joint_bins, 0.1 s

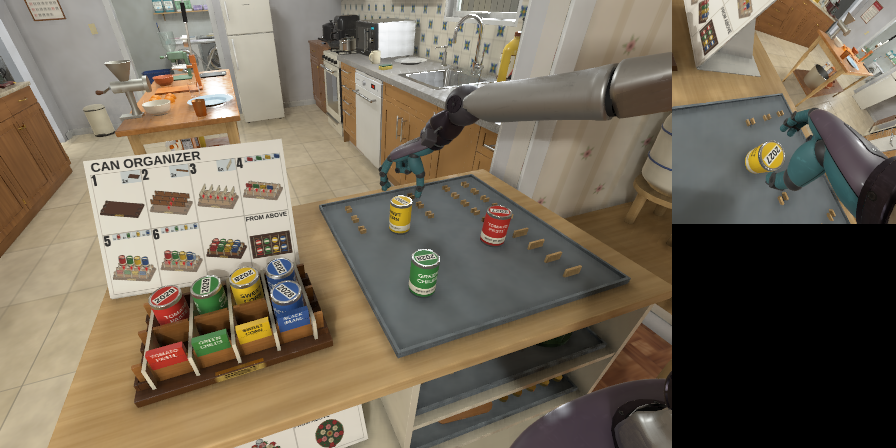R joints 38 51 58 77 -28 41 -25, 674 32 132, 0 0 -100, 80 60 0, 69, tips 15 5 124, 24 89 126, 6 89 125, -10 40 66, -22 39 59. Torso joints 672. Base. Camera 32 382 528, 79 -22 -57, -30 -95 -5

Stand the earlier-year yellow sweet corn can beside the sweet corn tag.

128 128 128 128 128 128 128 183 128 128 128 128 128 128 128 128 128 128 128 128 128 128 128 128 128 128 128
